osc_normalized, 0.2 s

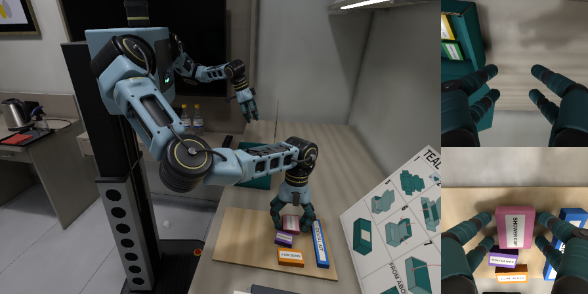R 490 -276 874, -2 -10 -99, 98 -18 0, 55, tips 19 -36 131, 19 36 131, -19 36 131, -19 -36 131. L 425 231 1011, 37 -5 -93, 14 99 0, 40, tips 19 28 131, 19 -28 131, -19 -28 131, -19 28 131. Base. Camera 311 -790 1389, -3 89 -46, 100 2 -2

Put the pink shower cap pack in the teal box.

[0.000, 0.000, 0.000, 0.000, 0.000, 0.000, 0.17, 0.000, 0.034, 0.000, 0.000, -0.035, 0.000, 0.000, -0.029, 0.000, 0.000, 0.033, 0.000, 0.000, 0.000, 0.000, 0.000, 0.000, 0.000, 0.29, 0.000, 0.000, 0.000, 0.000, 0.000, 0.000, 0.000, 0.000, 0.000, 0.000, 0.000, 0.000, 0.000, 0.000, 0.000]
